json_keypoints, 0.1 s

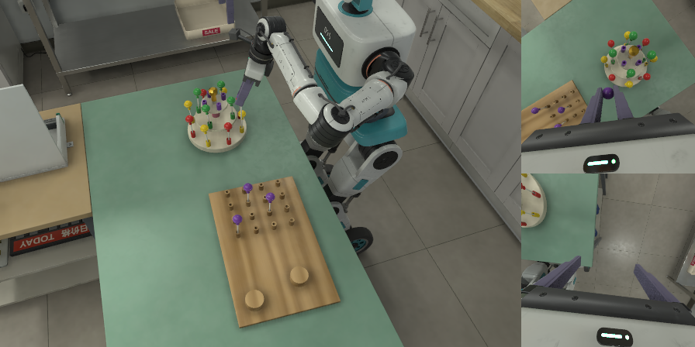R 370 -420 231, 0 0 -100, 0 -100 0, 128. L 449 85 253, 31 -14 -94, -42 -91 0, 25. Base. Camera 676 1048 1148, -18 -59 -79, -96 29 0
{"right": {"points": [370.3, -420.0, 351.5, 370.3, -346.2, 231.4, 370.2, -494.2, 231.6]}, "left": {"points": [411.5, 102.1, 365.6, 439.3, 65.1, 252.7, 458.2, 105.9, 252.9]}, "base": [0.0, 0.0, 0.000]}

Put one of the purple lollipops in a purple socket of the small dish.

{"right": {"points": [370.1, -420.2, 351.8, 370.2, -346.2, 231.9, 370.1, -494.2, 231.8]}, "left": {"points": [430.7, 61.9, 383.9, 457.8, 24.1, 271.6, 477.3, 57.4, 271.7]}}
